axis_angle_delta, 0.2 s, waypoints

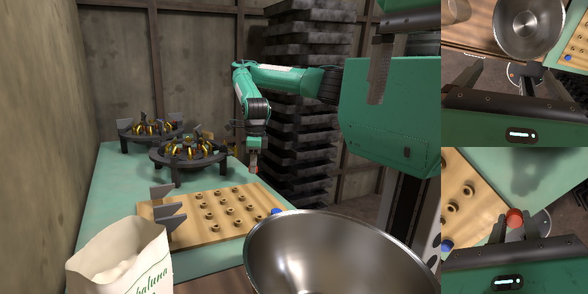R 397 -262 65, 0 0 -100, -55 -83 0, 30. L 507 278 377, 0 0 -100, 0 -100 0, 110. Base. Camera 828 446 420, -38 -87 -32, -92 40 0

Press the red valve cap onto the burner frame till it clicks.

right position: -0.6 -5.4 2.4; rotation: -0.98 0.20 -0.06 0.2; gripper: 0.0
left position: -0.1 -0.1 0.0; rotation: 0.92 -0.38 -0.02 0.1
base: 0.0 0.0 0.0
